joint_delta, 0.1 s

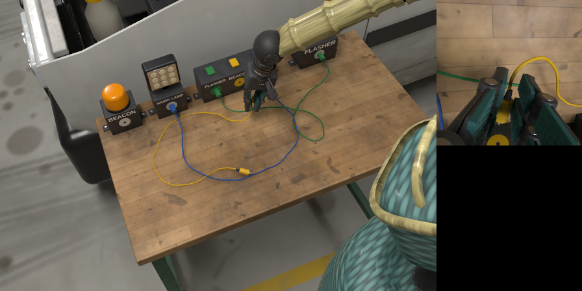R joints 133 39 38 113 110 47 -93, 722 -180 84, 18 14 -97, 51 83 22, 16. Torso joints 582. Base. Camera 13 358 1148, 50 -28 -82, -60 -80 -9

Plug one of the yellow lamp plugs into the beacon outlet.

R467465513448525585366485 B500500500
